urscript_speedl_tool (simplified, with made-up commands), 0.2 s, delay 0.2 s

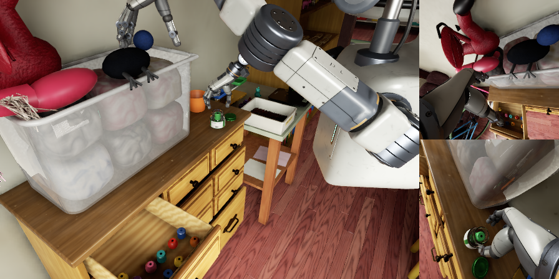R 34 529 1050, 0 100 1, -100 0 -7, 60, tips 15 10 124, 23 85 126, 7 85 126, -10 41 65, -21 40 59. L -136 169 666, 0 100 0, 100 0 -7, 96, tips 15 12 123, 21 -106 124, 4 -106 125, -13 -107 122, -28 -104 102. Camera 771, 0 56 83, 100 0 0

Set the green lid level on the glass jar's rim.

right: speedl(in_tool([-0.115, -0.123, 0.069, 0.03, 0.00, -0.04]), a=5)
right: rq_move(77)
right: set_thumb([0.000, 0.000, 0.000])
right: set_index([0.000, 0.000, 0.000])
right: set_middle([0.000, 0.000, 0.000])
right: set_ring([0.000, 0.000, 0.000])
right: set_little([0.000, 0.000, 0.000])
left: speedl(in_tool([0.000, 0.000, 0.000, 0.00, 0.00, 0.00]), a=5)
left: rq_move(0)
left: set_thumb([0.000, 0.000, 0.000])
left: set_index([0.000, 0.000, 0.000])
left: set_middle([0.000, 0.000, 0.000])
left: set_ring([0.000, 0.000, 0.000])
left: set_little([0.000, 0.000, 0.000])
